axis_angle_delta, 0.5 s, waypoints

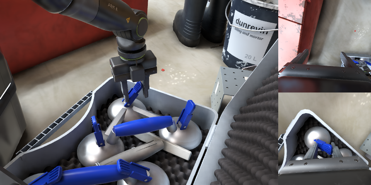R 390 -402 89, 8 -7 -99, 71 -70 11, 45. L 594 -75 345, 0 0 -100, 0 -100 0, 110. Camera -87 -648 508, 71 35 -61, 47 -88 4

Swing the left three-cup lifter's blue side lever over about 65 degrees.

right position: -0.3 0.3 -0.8; rotation: -0.67 -0.74 -0.03 3.1; gripper: 3.9
left position: 0.0 0.0 -0.1
